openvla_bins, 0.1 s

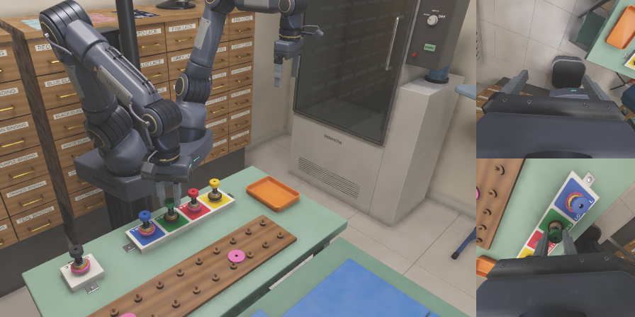R -167 105 896, -1 86 50, -99 -7 10, 26. L 156 -259 1170, -1 86 51, -54 42 -73, 110. Base. Camera 624, 1 -86 -50

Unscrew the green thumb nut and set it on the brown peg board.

128 127 128 129 91 107 0 128 128 128 128 128 128 255 128 128 128
